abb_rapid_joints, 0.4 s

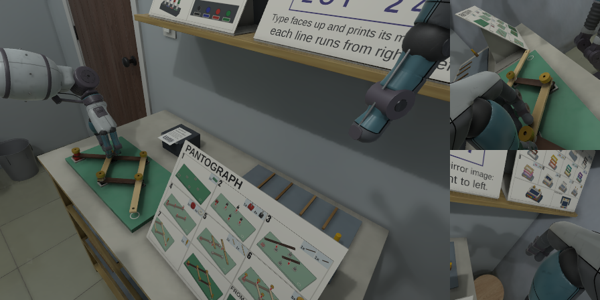R joints 148 38 -81 117 -92 115 -78, 590 -98 522, 0 -1 -100, 87 -50 0, 119, tips 21 -14 152, 30 130 154, 6 130 155. L joints 105 102 -97 90 133 -75 -101, 412 692 66, 0 -4 -100, -26 97 -3, 27, tips 22 -34 153, 34 -82 154, 9 -82 154. Torso joints 435. Base. Camera 334 -136 609, 48 66 -58, 83 -56 6
T_ROB_R: MoveAbsJ [148.3,38.1,-80.6,116.7,-91.8,115.4,-78.0], vmax, fine, tool0;
T_ROB_R: g_MoveTo 119.0;
T_ROB_R: Set_thumb [21.3,-13.6,151.9];
T_ROB_R: Set_index [29.9,129.6,153.6];
T_ROB_R: Set_middle [5.8,130.3,154.5];
T_ROB_L: MoveAbsJ [105.4,102.5,-97.2,89.8,133.4,-75.0,-100.5], vmax, fine, tool0;
T_ROB_L: g_MoveTo 27.5;
T_ROB_L: Set_thumb [22.1,-34.0,153.2];
T_ROB_L: Set_index [34.1,-81.8,153.9];
T_ROB_L: Set_middle [8.9,-82.1,154.1];
Set_torso [434.9];
Set_base [0.0,0.0,0.0];

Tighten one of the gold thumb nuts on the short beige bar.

T_ROB_R: MoveAbsJ [148.4,38.1,-80.6,116.6,-91.8,115.5,-78.1], vmax, fine, tool0;
T_ROB_R: Set_thumb [21.2,-13.5,151.9];
T_ROB_L: MoveAbsJ [104.0,113.4,-99.3,102.0,134.2,-44.5,-71.6], vmax, fine, tool0;
T_ROB_L: g_MoveTo 28.6;
T_ROB_L: Set_thumb [21.1,-33.6,153.1];
T_ROB_L: Set_middle [8.8,-81.7,154.1];
Set_torso [433.8];
Set_base [0.1,-0.1,0.0];
